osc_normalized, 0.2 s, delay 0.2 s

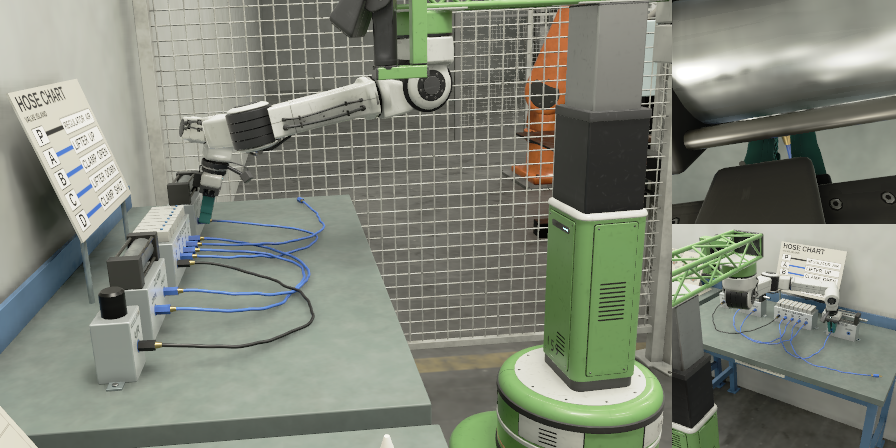R 834 -282 54, 26 -2 -96, -6 -100 1, 15. Base. Camera 699 1476 503, -11 -96 -27, -99 13 -4

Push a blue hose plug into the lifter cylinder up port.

[0.003, 0.001, 0.000, 0.000, 0.000, 0.000, 0.36, 0.000, 0.000, 0.000]
